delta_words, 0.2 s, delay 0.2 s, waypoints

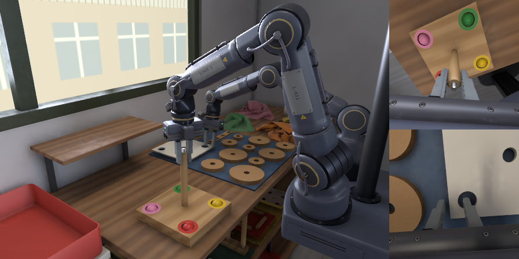R 69 541 1323, -10 98 -14, -80 0 60, 32. L -35 384 816, 0 100 0, 91 0 42, 21. Base. Camera 591, 0 34 94, 100 0 0

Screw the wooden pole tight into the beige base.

R tipaway 0 L right 0 cw 34 close 5 B501501500
